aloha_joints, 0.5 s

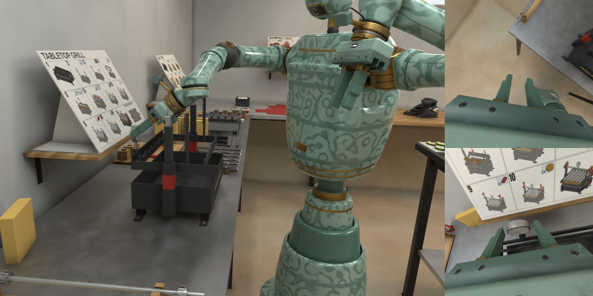R joints 103 -7 -119 52 -146 86 77, 698 -56 246, 68 -39 -62, -50 -87 -1, 62. L joints 77 90 -42 122 132 -118 -115, 398 432 388, 39 2 -92, -10 -99 -7, 28. Torso joints 343. Base. Camera 916 980 484, -41 -87 -27, -91 42 3
[1.346, 1.568, -0.731, 2.124, 2.296, -2.057, -2.010, 0.26, 1.790, -0.114, -2.079, 0.912, -2.541, 1.506, 1.337, 0.56, 0.343, 0.000, 0.000, 0.000]

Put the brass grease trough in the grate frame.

[1.346, 1.569, -0.731, 2.124, 2.296, -2.055, -2.011, 0.26, 1.954, 0.195, -1.966, 1.348, -2.344, 1.622, 1.256, 0.32, 0.343, 0.000, 0.000, 0.000]
